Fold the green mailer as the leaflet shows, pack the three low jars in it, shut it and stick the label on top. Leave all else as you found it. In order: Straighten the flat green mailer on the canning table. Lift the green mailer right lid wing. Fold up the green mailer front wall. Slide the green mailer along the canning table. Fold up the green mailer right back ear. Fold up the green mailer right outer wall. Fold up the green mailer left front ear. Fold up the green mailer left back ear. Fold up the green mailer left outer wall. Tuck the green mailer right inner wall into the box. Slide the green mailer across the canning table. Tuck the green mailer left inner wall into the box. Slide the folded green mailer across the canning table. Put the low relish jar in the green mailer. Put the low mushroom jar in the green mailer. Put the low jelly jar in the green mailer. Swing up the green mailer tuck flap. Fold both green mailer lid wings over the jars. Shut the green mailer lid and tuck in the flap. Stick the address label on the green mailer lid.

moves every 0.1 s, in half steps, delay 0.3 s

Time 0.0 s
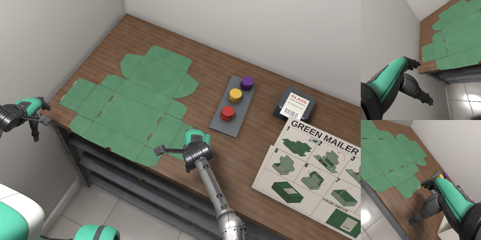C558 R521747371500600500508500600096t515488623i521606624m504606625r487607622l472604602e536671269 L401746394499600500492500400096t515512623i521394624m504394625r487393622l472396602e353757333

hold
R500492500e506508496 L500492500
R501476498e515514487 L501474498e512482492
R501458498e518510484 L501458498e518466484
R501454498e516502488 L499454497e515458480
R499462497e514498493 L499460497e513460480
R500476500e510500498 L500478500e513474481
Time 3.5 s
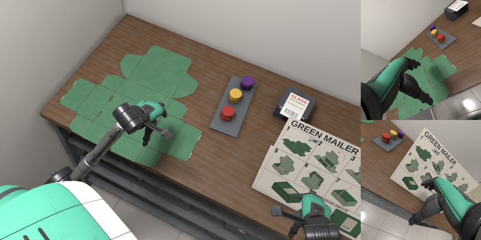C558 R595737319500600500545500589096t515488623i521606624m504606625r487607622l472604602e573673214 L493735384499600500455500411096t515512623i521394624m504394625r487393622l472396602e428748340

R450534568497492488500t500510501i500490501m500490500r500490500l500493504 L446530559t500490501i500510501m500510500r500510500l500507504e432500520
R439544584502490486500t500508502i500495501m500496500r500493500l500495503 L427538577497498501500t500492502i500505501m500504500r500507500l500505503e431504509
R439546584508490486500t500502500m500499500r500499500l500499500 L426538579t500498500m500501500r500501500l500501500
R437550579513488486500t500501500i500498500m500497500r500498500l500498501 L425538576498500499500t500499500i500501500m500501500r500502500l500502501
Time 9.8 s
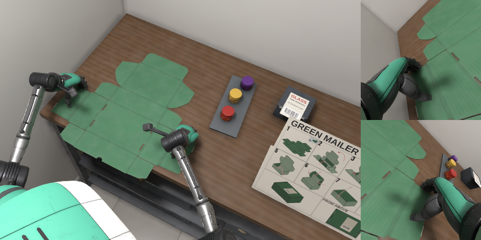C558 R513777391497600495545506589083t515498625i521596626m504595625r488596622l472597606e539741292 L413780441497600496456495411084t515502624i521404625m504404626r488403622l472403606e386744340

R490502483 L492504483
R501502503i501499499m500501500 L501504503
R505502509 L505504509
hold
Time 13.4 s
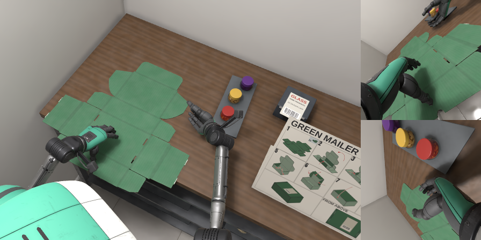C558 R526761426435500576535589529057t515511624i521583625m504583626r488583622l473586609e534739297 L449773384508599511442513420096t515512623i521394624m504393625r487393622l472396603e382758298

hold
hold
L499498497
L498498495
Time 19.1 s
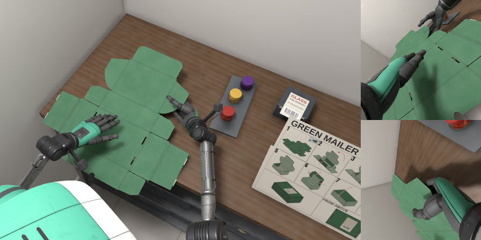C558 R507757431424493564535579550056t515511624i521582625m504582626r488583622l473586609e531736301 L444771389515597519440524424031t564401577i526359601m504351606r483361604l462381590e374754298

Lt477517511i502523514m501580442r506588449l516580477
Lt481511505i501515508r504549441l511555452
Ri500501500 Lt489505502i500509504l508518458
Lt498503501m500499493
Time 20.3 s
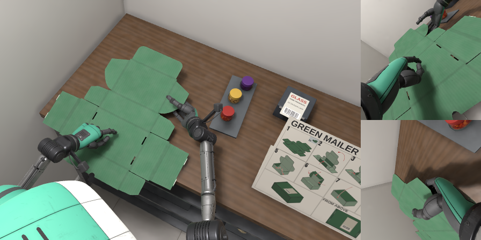C558 R507756431424493564535579550057t515511624i521583625m504583626r488583622l473586609e531736301 L444776389515597518440524424000t532422595i529390621m505460564r490463559l478462555e374754296

L500524500
Ri500499500 L500522500
L500524500i499502501
L499526497
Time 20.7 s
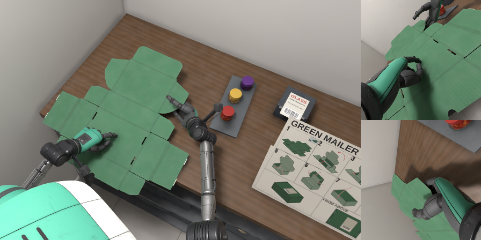C558 R507756431424493564535579550057t515511624i521583625m504582626r488583622l473586609e531736301 L444783389515597519440524424000t532422595i529389621m505460564r490463559l478462555e375754294

L501526498i499504502
Ri501497500 L500526500
L500528500
L500526500i500508503
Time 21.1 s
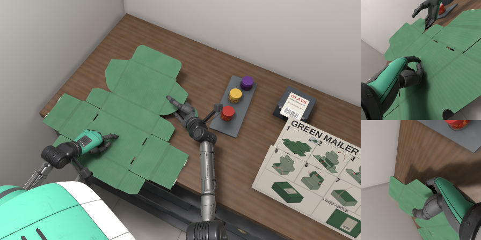C558 R507756430424493564535579550057t515511624i521584625m504583626r488583622l473586609e531736301 L444786389516597520440526424000t532422595i529386619m505460564r490463559l478462555e375754293

Rm500500499 Li500508504
Ri500496499 Li500509504
Li500511505
Ri500496500 Li499513505
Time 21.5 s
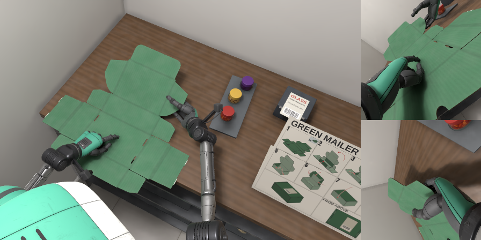C558 R507756430424493564535579550057t515511624i521584625m504583626r488583622l473586609e531736301 L445788389518596521440528425000t532422595i529383618m505460564r490463559l478462555e375754292

L500522500i499514506
L500526500i499514506
L498530499i499515506
Ri499496500 Li499516506
Li499517506
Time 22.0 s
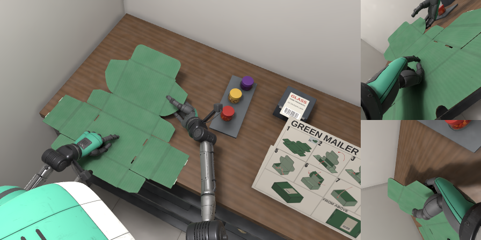C558 R507756430424493564535579551057t515511624i521583625m504583625r488583622l473586609e531736301 L445788389518596522440529425000t532422594i529383618m505460564r490463559l478462555e375754292

L500528500i499518507
Li499519507
R496496498506494496500t500494500i500503500m500506500r500505500l500505500 Li499520507
R491486490516486489500t500489500i500510500m500511500r500511500l500509498 Li498523507
R486480483522480486500t500485500i500513500m500515500r500514500l500511496 Lt501501501i498524507
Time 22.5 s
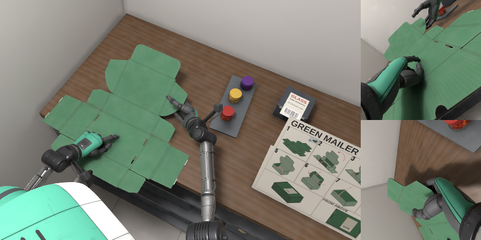C558 R507756430424493564535579551056t515511624i521583625m504583625r488583622l473586609e531736301 L445788389519595523441530425000t532421594i529383618m505460564r490463559l478462555e375754292

R481478479524476485500i500510500r500510500l500508497
R478476475524476485500i500508500m500505500r500505500 Li498524507
R475476472522476484500
R474476469521476483500 Lt499500500i498525507
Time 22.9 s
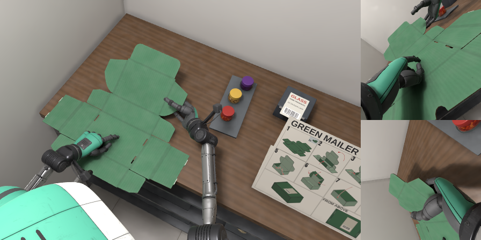C558 R505753427418492557535571561078t515501624i521595625m504594625r488594622l473593608e532738299 L445788390519595523441530425000t533422594i529385619m505460564r490463559l478462555e375754292

R474476465519474482500i500497501m500499501 L497530497
R472476459518474479500i500496501m500498501 Li498526507
R471482452518476479500 Li498527507
R469486447522480479500i500496500
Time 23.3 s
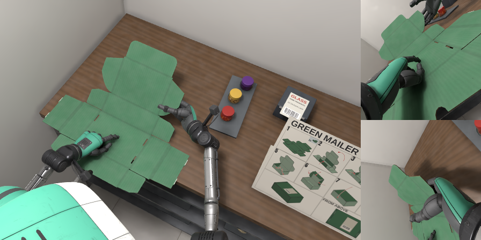C558 R500747418408495538530553579092t515495624i521604625m504600625r488599622l472599605e534741294 L445788390519595523441530425000t533422595i529386619m505460564r490463559l478462555e375754292

R470490445524482480500e522520460 Li497528507
R470494443526484481500i500497500m499497500e532514457
R473500442528488482500e527516453 Li497529507
R471506441528490482500i500498500m499497500e514524449 Li497530507
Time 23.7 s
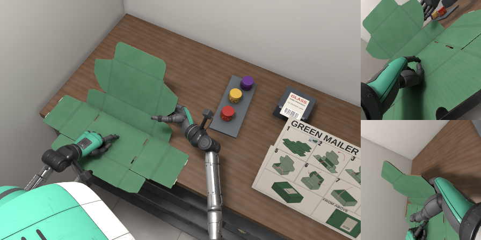C558 R494744407403505523524535591090t515495624i521600625m504600625r488599622l472599605e538746287 L445788390519595523441530425000t532422595i530386619m505460564r490463559l478462555e375754292

R470510443530492482500i500499500 Li497530507
R471518446531492483500m500497500 Li497531507
R474524449532492486500i500501500
R475530452532492488500 Li497532507
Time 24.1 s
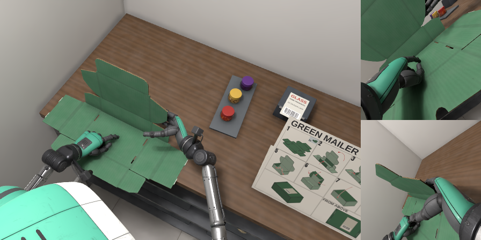C558 R488744395403514518520515597088t515495624i521598625m504599625r488600622l472599605e542748279 L445788390519595523441530425000t532422595i529386620m505460564r490463559l478462555e375754292

R476536455532494488500 Li497532507
R477538459529494489500r499498500 Li497532507
R480538465524492491500 Li497532507
R488524482513494495500
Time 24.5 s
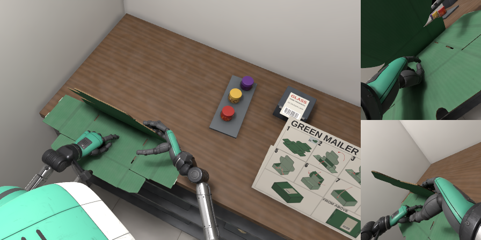C558 R482749382404521517514485598088t515495624i521598625m504598625r488600622l472599605e537756265 L445787390520595524441531425000t532422595i529387620m505460564r490463559l478462555e375754292

R501500507497500501500m500501500
R513480530482504505500m500502500r500498500 Li497533506
R520468544472506509500
R525466553468508512500
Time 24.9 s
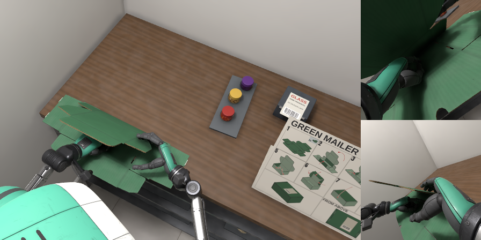C558 R479755375404523517509470595087t515495624i521598625m504597625r487600621l472599605e533759261 L445787390520595524441531425000t532422595i529388620m505460564r490463559l478462555e375754292

R526470555468508514500
R526474555467506516500
R525480557465506515500
R529486559467508516500 Li496533506
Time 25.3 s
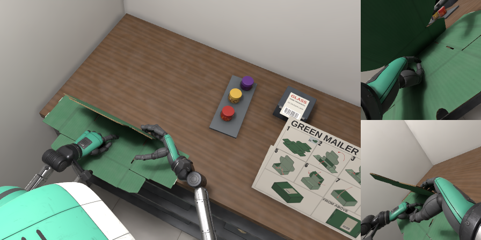C558 R483749383404521517514487598088t515495624i521598625m504598625r488599621l472599605e538755268 L445787390520595524441531425000t532422595i529388621m505460564r490463559l478462555e375754292

R531492558469508517500r500499501
R535498555470510519500r500500501
R538500552471512520500
R543506545476514520500r500501500e506478527
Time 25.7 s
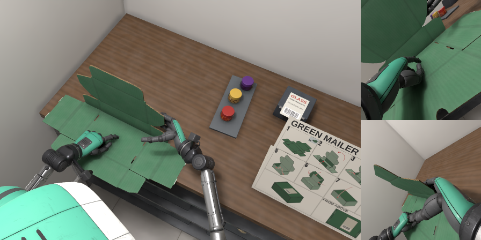C558 R488744394402514517519514597088t515495624i521598625m504599625r487599621l472599605e542749279 L445787390520595524441531425000t532422595i529388621m505460564r490463559l478462555e375754292

R551510538479516517500
R560514527483516514500 Li497534506
R571514514486514511500
R581516499490510509500
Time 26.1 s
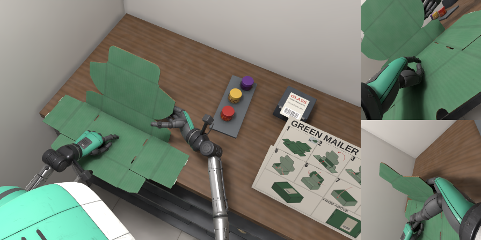C558 R497744406403502524523539589088t515495624i521599625m504599625r487599622l472599605e542743287 L445787390520595524441531425000t532422595i529388621m505460564r490463559l478462555e375754292

R592516486493508506500
R574514485
R536506492499502502500 L494534493488500512500
hold
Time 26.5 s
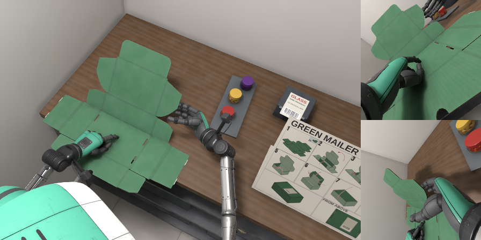C558 R514746408405497532527549583088t515495624i521599625m504599625r487599622l472599605e546742285 L445787390520595524441531425000t532422595i529388621m505460564r490463559l478462555e375754292

L493534495
hold
hold
R498504504
